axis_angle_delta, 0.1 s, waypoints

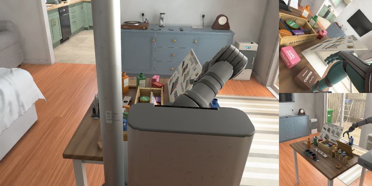R 598 -151 145, 0 0 -100, 99 14 0, 73, tips 13 -4 105, 18 82 106, 3 82 105. Base. Camera -500 57 692, 89 8 -44, 9 -100 1

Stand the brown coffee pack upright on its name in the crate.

position: 0.0 0.0 -4.0; rotation: -0.30 0.06 -0.95 2.0; gripper: 7.1; thumb: 0.0 0.0 0.0; index: 0.0 0.0 0.0; middle: 0.0 0.0 0.0
base: 0.0 0.0 0.0
